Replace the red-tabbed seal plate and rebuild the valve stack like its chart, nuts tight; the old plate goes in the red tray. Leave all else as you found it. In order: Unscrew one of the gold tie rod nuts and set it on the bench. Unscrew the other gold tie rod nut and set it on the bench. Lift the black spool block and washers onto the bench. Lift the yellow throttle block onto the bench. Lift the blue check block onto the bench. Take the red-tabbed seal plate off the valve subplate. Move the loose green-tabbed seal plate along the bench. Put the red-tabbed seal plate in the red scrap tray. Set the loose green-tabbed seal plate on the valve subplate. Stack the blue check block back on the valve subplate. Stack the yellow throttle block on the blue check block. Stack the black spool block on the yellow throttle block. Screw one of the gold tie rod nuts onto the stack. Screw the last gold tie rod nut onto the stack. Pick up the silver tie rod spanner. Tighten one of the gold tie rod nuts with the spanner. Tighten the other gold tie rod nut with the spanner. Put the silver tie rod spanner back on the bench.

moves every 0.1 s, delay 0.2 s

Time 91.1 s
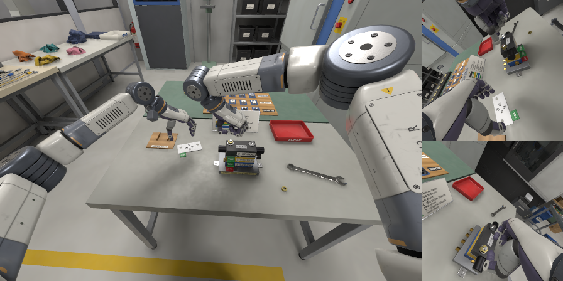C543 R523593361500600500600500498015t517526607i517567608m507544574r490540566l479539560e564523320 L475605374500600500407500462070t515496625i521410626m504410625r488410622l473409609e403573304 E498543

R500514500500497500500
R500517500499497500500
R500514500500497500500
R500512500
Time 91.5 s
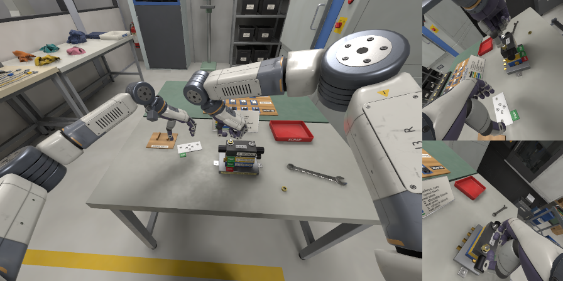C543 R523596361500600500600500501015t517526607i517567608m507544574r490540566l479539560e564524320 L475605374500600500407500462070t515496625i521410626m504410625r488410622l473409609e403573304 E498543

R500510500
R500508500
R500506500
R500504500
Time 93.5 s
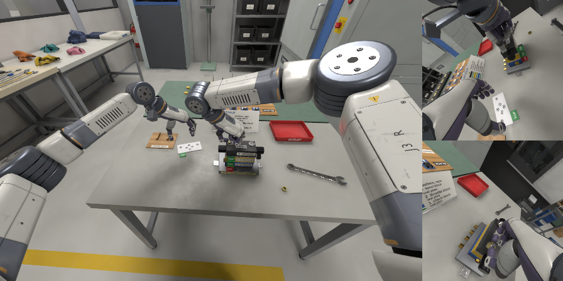C543 R523603361500600500600500504005t518532606i518561607m507544572r490540564l479539558e565527321 L475605374500600500407500462070t515496625i521410626m504410625r488410622l473409609e403573304 E498543

R501500501500452500500i501493497m500500497l500501498
R501500501500447500500t499506497i501492497m500500497r500501497l500501498e536486489
R501500501500445500500i502492496m500500497l500501498
R501501501500445500500t500507496m500500497r500500497l500501498e545495486
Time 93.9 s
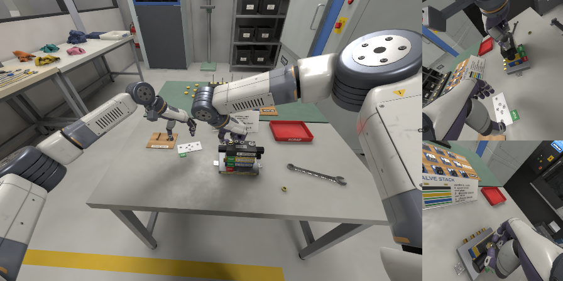C543 R523603361499600500581501558005t518532606i518560608m507544568r490541561l479540555e576522318 L475605374500600500407500462070t515496625i521410626m504410625r488410622l473409609e404573304 E498543

R501501501500445501500t500506497i501493497r500501497l500501498
R500501501500445501500t500505497i500494497m500501498l500501498e548505482
R500501501500445500500t500505498i500494498m500501498l500501498
R500501501500450500500t500504498r499501499e534507484
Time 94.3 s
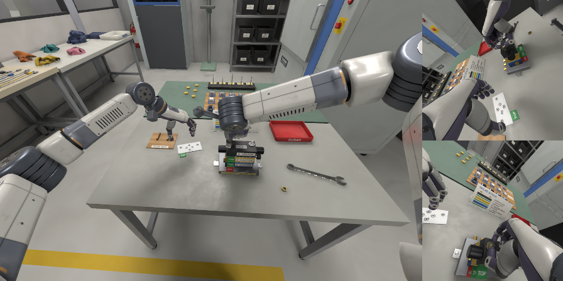C543 R523603362500600499514501599005t518532607i518560608m507544565r490542558l478541553e595522312 L475606374500600500407500462070t515496625i521410626m504410625r488410622l473409609e403573304 E498543

R501501501500459501500i501495498e520501488
R501501501500465501500l501499500
R501501501500467500500t500503498i501496498m500500501r500500501l501499501
R500501502500468500500m500500502e514524500
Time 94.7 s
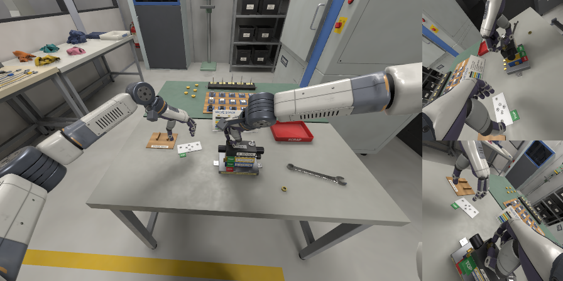C543 R523602362500600500454500589005t518532607i518560608m507545563r490543556l478542551e604523307 L475605374500600500407500462070t515496625i521410626m504410625r488410622l473409609e403573304 E498543

R499501502500468501500t500502498m500500503r500499502l500499502e515540504
R499501502499467501500e513549506
R499501502499464500500e505554509
R499501501500460500500t499503498m500499501e495553512
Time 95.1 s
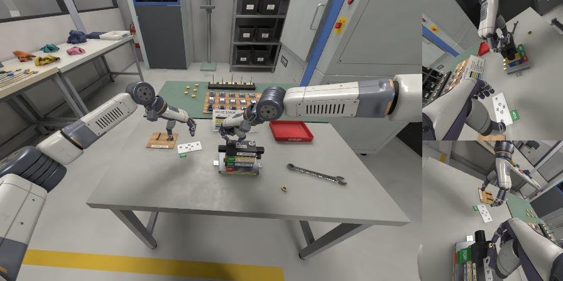C543 R523602362500600500419500558005t518532607i518560608m507545565r490542558l478541552e610532307 L475605374500600500407500462070t515496625i521410626m504410625r488410622l473409609e403573304 E498543

R499501501499455500500
R499501501499449500500
R499501501499446500500
R499501500499445500500m500500499e453507524
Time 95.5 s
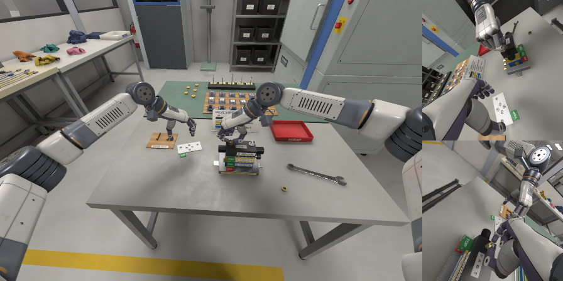C543 R522602362500600501400500504005t519532607i518560608m507544567r490541559l478541553e608551312 L475605374500600500407500462070t515496625i521410626m504410625r488410622l473409609e403573304 E498543

R499501500499444500500t498504498i500495498l501500499e447498523
R499501500499444500500t499504498m500501498r500501499
R499501500499444500500i501494498l500501499e444495516
R500501500499444499500m500501498r500501498l500501499
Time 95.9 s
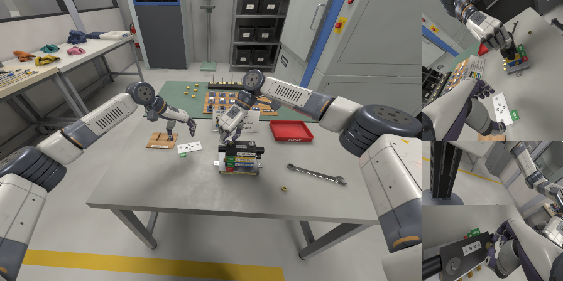C543 R522602362499600501427500432005t518532607i518560608m507544566r490541559l478541553e591554321 L475605374500600500407500462070t515496625i521410626m504410625r488410622l473409609e403573304 E498543

R500501500500447499500l500501499e455486507 Le500499501
R500501500500453498500e463476503
R500501500499465498500t500502499i501496499e473474499
R500501501499482499500t500501500i500499500r500500501
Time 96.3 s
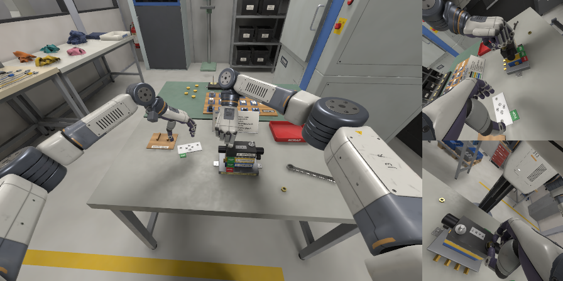C543 R522602361498600501506501400005t518533606i518560608m507545564r490542557l478542552e567548326 L475606374500600500407500462070t515496625i521410626m504410625r488410622l473409609e403573305 E498543

R500501501t500498500i500502500m500500501l500500501
R500501501500501499500t500495502i499504500
R500501501500508499500t500493502i499507500m500499502r500499501l500499501
R500501500499521500500t500495500i499507500m500499505r500500502l501498503
